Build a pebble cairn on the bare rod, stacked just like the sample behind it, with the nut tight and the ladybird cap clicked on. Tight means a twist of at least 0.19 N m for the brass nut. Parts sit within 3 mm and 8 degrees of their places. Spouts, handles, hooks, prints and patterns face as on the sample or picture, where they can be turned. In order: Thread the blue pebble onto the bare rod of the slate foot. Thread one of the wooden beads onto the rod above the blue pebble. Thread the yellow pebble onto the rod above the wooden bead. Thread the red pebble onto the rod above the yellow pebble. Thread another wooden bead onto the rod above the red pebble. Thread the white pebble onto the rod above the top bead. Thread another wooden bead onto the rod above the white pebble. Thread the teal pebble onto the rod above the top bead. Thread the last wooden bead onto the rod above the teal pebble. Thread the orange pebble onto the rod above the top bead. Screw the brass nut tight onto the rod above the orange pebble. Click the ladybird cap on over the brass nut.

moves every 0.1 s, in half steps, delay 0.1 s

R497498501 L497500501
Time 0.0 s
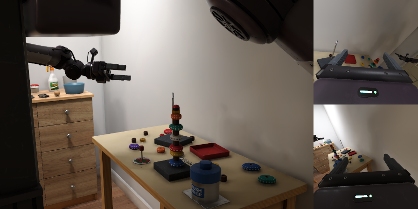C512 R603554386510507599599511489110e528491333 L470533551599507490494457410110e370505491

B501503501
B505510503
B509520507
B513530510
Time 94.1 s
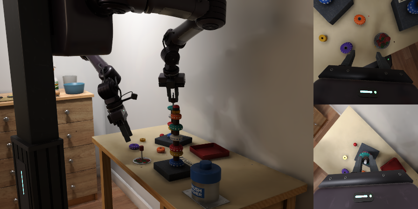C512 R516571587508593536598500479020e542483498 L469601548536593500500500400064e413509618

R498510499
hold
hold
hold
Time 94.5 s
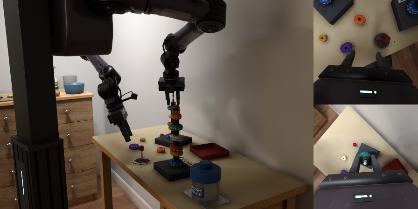C512 R516573587508593537598500479040e542484498 L469601548536593500500500400064e413509618

hold
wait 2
R496486488
R493470477 L500500500500500500497
R492454467 L510500504500506500500
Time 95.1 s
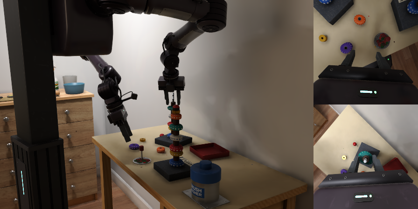C512 R515569584508593537598500479040e543482496 L469601549536593500499500400064e413509618

R491444457 L522500506500512500500
R498448450 L540500511500520500500
R511460448 L554502515500526500500
R533482443 L562502517500530500500
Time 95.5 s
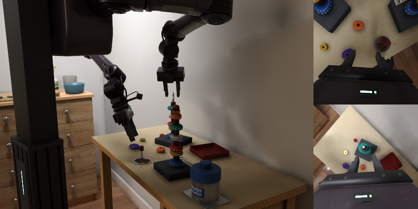C512 R516560574508593537598500479040e545477485 L478601551536593495486500401061e418506618

R551498435 L566502519500532500500
R557508430 L567502520500534500500
R561510427 L564504518500534500500
R561508427 L560512513501530498500
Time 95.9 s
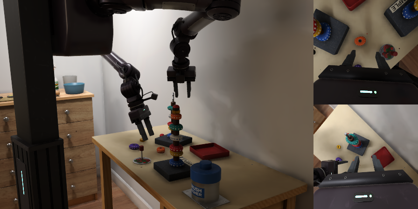C512 R531561557508593537598500479040e545476465 L494603556532593485458500409061e426502617

R560508429e484486420 L552520511501524498500
R557508434 L535526505500514500500
R553506441 L516526501
R539504456 L501516498
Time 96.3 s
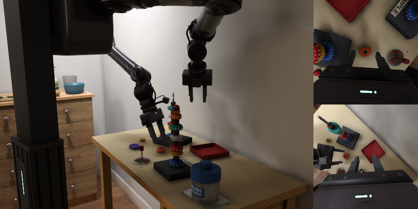C512 R542563545508593537598500479040e541473448 L501608556531594482450500413061e432502612

R525502471
R510500487
L497500501
hold
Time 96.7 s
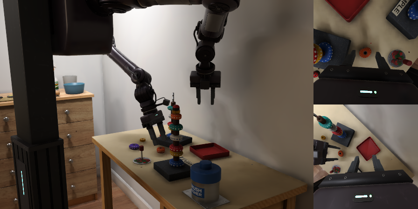C512 R546563541508593537598500480040e539473445 L501608557531593483451500413061e432503612

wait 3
R496498500
hold
hold
L500510500498502499500
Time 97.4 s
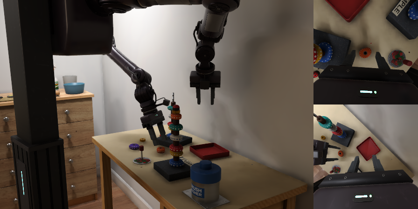C512 R546563541508593537598500479040e539473445 L501608557531593483451500413061e432503612

L503522499
L501530498500500500500
L500528500
L499524502
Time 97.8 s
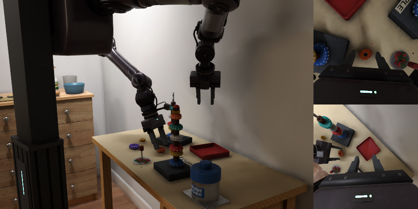C512 R546563541508593537598500479040e539473445 L502615556531593482450500413061e433506609

L497520501
L498510499
hold
hold
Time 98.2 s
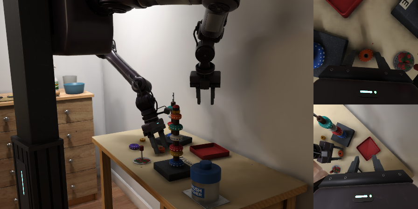C512 R546563541508593537598500479040e539473445 L502617556531593482450500413061e434507608

L497500501500500500460
L497500501500500500460
L496498500500500500460
hold
L497498501501500498460
L497498501501500498490
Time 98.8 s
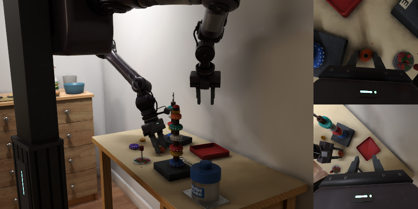C512 R546563541508593537598500479040e539473445 L502617556531593482450500413043e434507608

L497498501500500500490
L497498501500500500490
hold
L498498499
hold
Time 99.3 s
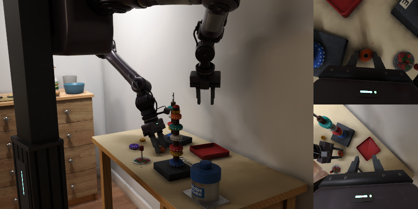C512 R546563541508593537598500479040e539473445 L502617556531593482450500413043e434507608

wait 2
L497480501500496500500
L499460502500490500500
L501434506500484500500
L504412509500478500500
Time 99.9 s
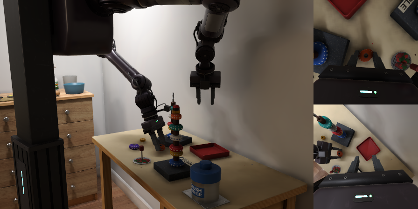C512 R546563541508593537598500479040e539473445 L502612557532593484455500411043e432504611

L504402517500472500500
L508400521500470500500
L511400523500470500500e501460522
R497498501 L510400525500470500500
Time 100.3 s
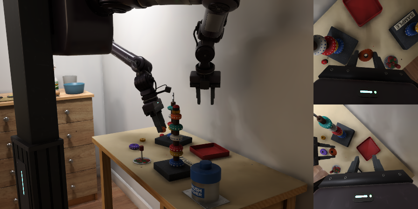C512 R546563541508593537598500479040e539473445 L504590561535593491474500403043e430496617

L509400527500468500500
L512398526500468500500
L511400528499468502500
L512404531499468502500
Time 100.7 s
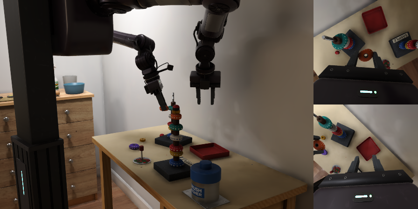C512 R546563541508593537598500479040e539473445 L507568566536593499498500400043e431488620

L516418538500470500500e518450502
L520436543500472500500e518438502
L519462542500480500500e512446500
L516486538500486500500e507458500
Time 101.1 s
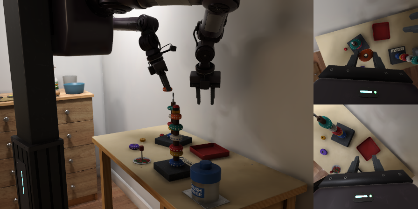C512 R546563541508593537598500479040e539473445 L512552575536593507520500402043e434476621

L519504542500488500500
L521512546500488500500
L515518537
L507522523501498498500
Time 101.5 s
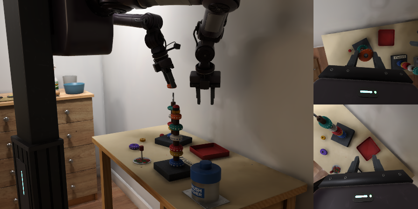C512 R546563541508593537598500479040e539473445 L516553584534593510529500404043e434474621

L501514510
hold
hold
hold
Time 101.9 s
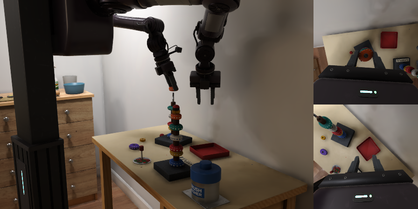C512 R546563541508593537598500479040e539473445 L517556587535593511529500404043e434475621

hold
L497506501500498500500
L497512501
L496514500
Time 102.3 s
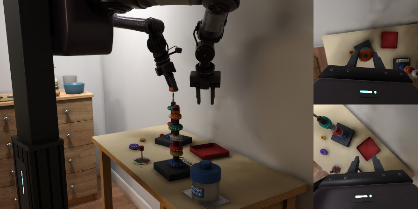C512 R546563541508593537598500479040e539473445 L517557586534593511530500405043e434476621

L497512501
L497506501
L498500499
hold
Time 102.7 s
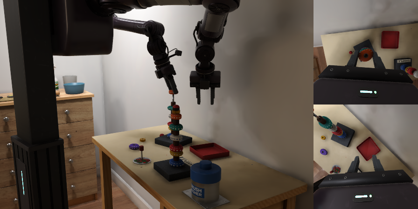C512 R546563541508593537598500479040e539473445 L517559586534593511530500405043e434477620

hold
L497510501
L497522501
L497530501
L497532501
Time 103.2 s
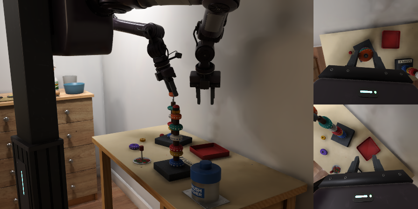C512 R546563541508593537598500479040e539473445 L517564586534593511530500405043e434479620

L497526501
L498518499500500500519
L497510501
L497502501
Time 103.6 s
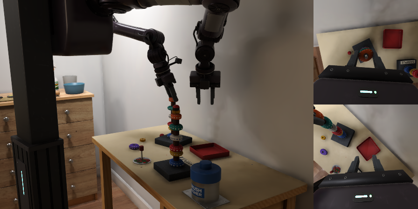C512 R546563541508593537598500479040e539473445 L517568586534593511530500405043e435482619

hold
hold
hold
hold
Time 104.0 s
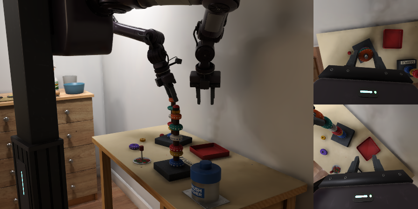C512 R546563541508593537598500479040e539473445 L517568587534593511530500405060e434482619

hold
hold
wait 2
L488484497
L476468493
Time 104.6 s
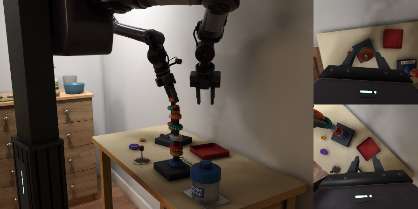C512 R546563541508593537598500479040e539473445 L517568586534593511530500405062e434481620

R496498500 L462450489
L453442488
L451460491499500502500
L455488496499500506484
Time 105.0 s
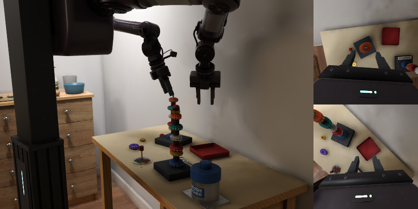C512 R546563541508593537598500479040e539473445 L509558584534593511530500405062e429477624

L457526504495498511500
L456560510496498514500
L450580516495500516500e485528502
L445586518494500517500e485528502
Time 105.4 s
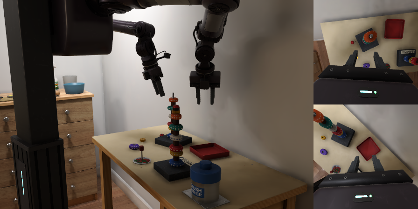C512 R546563541508593537598500479040e539473445 L500566585526596509531500405046e426481625

L443590517494500517500
L444590515494500517500
L445590518494500517500
L447590517494500517500
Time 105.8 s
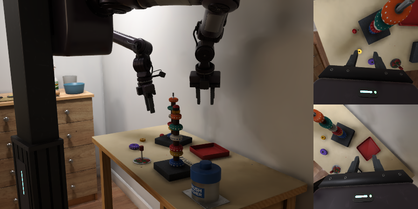C512 R546563541508593537598500479040e539473445 L488586589512599504531500405046e422489624

L456588515495500516500
L466582514496500514500
L484564511498500508500
L499542506
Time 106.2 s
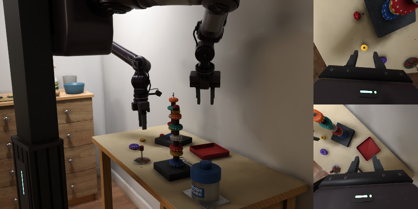C512 R546563541508593537598500479040e539473445 L479605593500600500531500405046e423497621

L502518501
hold
hold
hold
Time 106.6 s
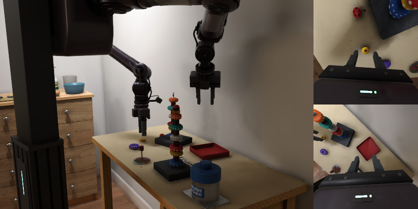C512 R546563541508593537598500479040e539473445 L480609593500600500531500405046e424498620

hold
L497512501
L497524501
L496530500
L497528501
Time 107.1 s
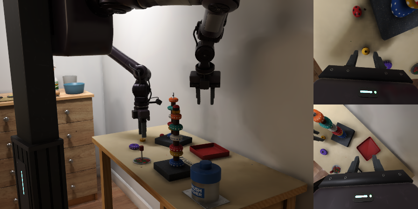C512 R546563541508593537598500479040e539473445 L480613593500600500531500405046e425500618

L496526500
L497518501
L498510499
L498502499
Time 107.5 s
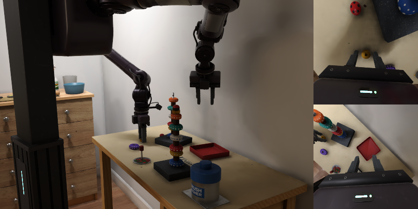C512 R546563541508593537598500479040e539473445 L480618593500600500531500405046e425503617

hold
L497498501500500500460
L497498501500500500460
L497498501500500500460
hold
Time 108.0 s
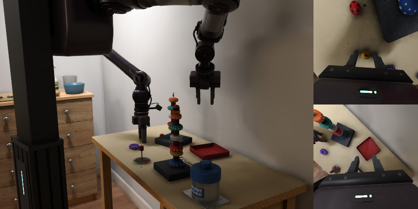C512 R546563541508593537598500479040e539473445 L480618593500600500531500405038e425503617

L498500499500500500462
hold
hold
hold
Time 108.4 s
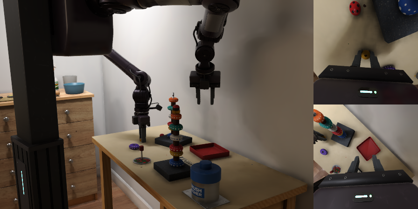C512 R546563541508593537598500479040e539473445 L480618593500600500531500405025e426503617

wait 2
L497482501
L497460501
L506432499
L511414497e502454520
